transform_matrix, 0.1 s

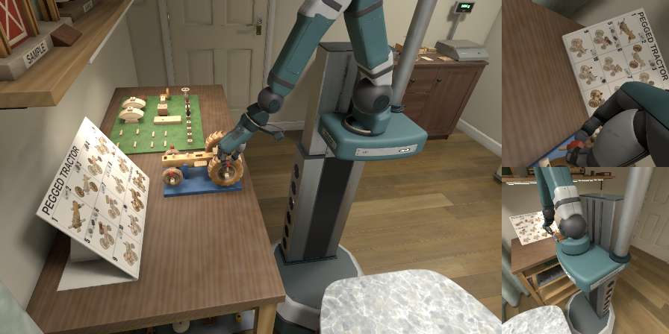R 79 -442 1000, -27 -12 -95, 42 -91 0, 3, tips 15 33 124, 16 58 126, 7 44 66. Base. Camera 855 -536 1560, -79 17 -59, 18 98 4
matrix: 0.867 0.416 -0.275 0.079 0.397 -0.909 -0.125 -0.442 -0.302 -0.001 -0.953 1.000; gripper: 0.003; thumb: 0.015 0.033 0.124; index: 0.016 0.058 0.126; middle: 0.007 0.044 0.066
base: 0.000 0.000 0.000

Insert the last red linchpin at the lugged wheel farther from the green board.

matrix: 0.870 0.410 -0.275 0.073 0.392 -0.912 -0.122 -0.443 -0.301 -0.002 -0.954 1.000; gripper: 0.000; thumb: 0.016 0.038 0.123; index: 0.017 0.052 0.124
